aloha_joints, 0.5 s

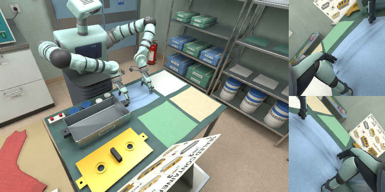R joints 116 31 -102 107 -146 84 -92, 504 28 861, 2 0 -100, 100 -1 2, 81, tips 12 -10 103, 18 89 104, 3 90 105. L joints -53 146 51 120 65 -50 111, 506 218 861, 1 0 -100, -100 1 -1, 81, tips 13 10 103, 18 -89 104, 3 -90 105. Torso joints 170. Base. Camera 1127 -379 1517, -56 52 -65, 64 76 6
[-0.925, 2.555, 0.885, 2.087, 1.131, -0.876, 1.935, 1.00, 0.013, 0.010, 0.103, 0.018, -0.089, 0.104, 0.003, -0.090, 0.105, 2.022, 0.549, -1.776, 1.871, -2.544, 1.472, -1.610, 1.00, 0.012, -0.010, 0.103, 0.018, 0.089, 0.104, 0.003, 0.090, 0.105, 0.170, 0.000, 0.000, 0.000]

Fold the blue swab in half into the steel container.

[-0.945, 2.566, 0.886, 2.078, 1.105, -0.871, 1.954, 1.00, 0.012, 0.010, 0.104, 0.018, -0.089, 0.104, 0.003, -0.091, 0.105, 2.014, 0.542, -1.779, 1.865, -2.550, 1.468, -1.606, 1.00, 0.013, -0.010, 0.103, 0.017, 0.089, 0.104, 0.003, 0.090, 0.105, 0.170, 0.000, 0.000, 0.000]
